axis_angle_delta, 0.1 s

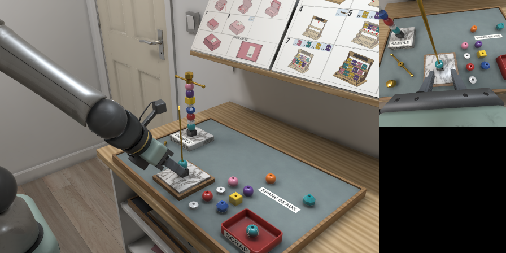R 406 -213 86, 65 -1 -76, -1 -100 0, 42. Camera 30 -779 525, 54 71 -44, 78 -62 -4

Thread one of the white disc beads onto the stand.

position: -1.5 -3.7 0.1; rotation: 0.58 0.80 0.14 0.2
